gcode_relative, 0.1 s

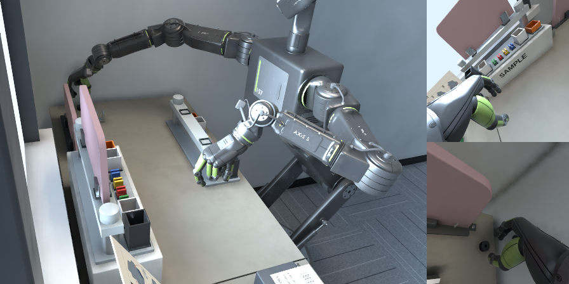R 578 -618 71, -9 -11 -99, 81 -59 0, 38, tips 15 20 124, 24 74 125, 6 74 125, -10 40 66, -21 39 59. L 431 244 212, 0 1 -100, -98 18 0, 51, tips 15 -14 124, 24 -80 125, 6 -80 125, -10 -41 66, -21 -39 60. Base. Camera 913 983 879, -45 -72 -53, -87 48 10

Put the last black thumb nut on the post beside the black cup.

T1 G91 G1 X0.0 Y-1.2 Z-8.8 A0.0 B0.0 C0.0 S38.6
T2 G91 G1 X0.0 Y0.0 Z0.0 A0.0 B0.0 C0.0 S51.3
